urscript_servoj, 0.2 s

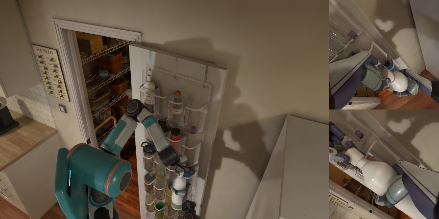R joints 31 24 -43 109 100 -38 39, 401 124 1402, -50 86 1, 86 50 -1, 43, tips 16 15 122, 20 82 123, 3 65 123, -12 70 120, -28 97 101. L joints 133 30 -106 121 95 -100 124, 411 95 1518, -1 0 -100, -75 -66 1, 5, tips 15 -33 122, 15 -73 123, 7 -33 70, -7 -29 64, -17 -31 56. Torso joints 751. Camera 88 -592 2395, 26 79 -55, 95 -30 2
servoj([0.5375, 0.4219, -0.7500, 1.9054, 1.7397, -0.6666, 0.6768]) # right
rq_move(137) # right
set_thumb([0.016, 0.015, 0.122]) # right
set_index([0.020, 0.082, 0.123]) # right
set_middle([0.003, 0.065, 0.123]) # right
set_ring([-0.012, 0.070, 0.120]) # right
set_little([-0.028, 0.097, 0.101]) # right
servoj([2.3207, 0.5301, -1.8539, 2.1125, 1.6604, -1.7373, 2.1591]) # left
rq_move(241) # left
set_thumb([0.015, -0.033, 0.122]) # left
set_index([0.015, -0.073, 0.123]) # left
set_middle([0.007, -0.033, 0.070]) # left
set_ring([-0.007, -0.029, 0.064]) # left
set_little([-0.017, -0.031, 0.056]) # left
set_torso([0.751])

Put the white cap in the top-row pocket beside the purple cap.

servoj([0.5323, 0.4226, -0.7469, 1.9101, 1.7392, -0.6618, 0.6690]) # right
rq_move(178) # right
set_thumb([0.015, 0.047, 0.114]) # right
set_index([0.020, 0.066, 0.123]) # right
set_middle([0.005, 0.047, 0.115]) # right
set_ring([-0.012, 0.068, 0.119]) # right
servoj([2.3252, 0.5308, -1.8515, 2.1082, 1.6619, -1.7420, 2.1531]) # left
rq_move(255) # left
set_thumb([0.017, -0.052, 0.115]) # left
set_index([0.017, -0.058, 0.121]) # left
set_ring([-0.008, -0.029, 0.062]) # left
set_little([-0.016, -0.031, 0.057]) # left
